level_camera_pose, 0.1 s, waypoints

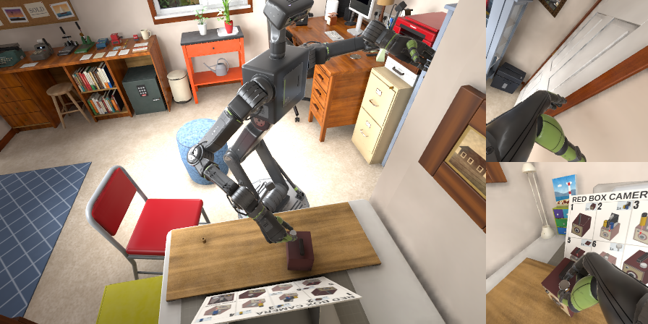R 112 806 457, 66 73 18, 26 1 -97, 9, tips 15 30 124, 15 63 125, 7 45 63, -10 42 56, -22 42 51. L 598 386 833, 18 20 -96, -94 -26 -22, 96, tips 15 12 123, 21 -106 124, 4 -106 125, -13 -107 122, -28 -104 102. Base. Camera 939, -5 69 72, 100 8 0
R528701364566573518526501403009t500500500i500500500m500500500r500500500l500500500 L649597458518520404406474478096t500500500i500500500m500500500r500500500l500500500 B500500500

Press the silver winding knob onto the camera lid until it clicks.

R528702364566573518525500403000t502515496i502485496r501500500l501499501 L650597458518520404406474478096
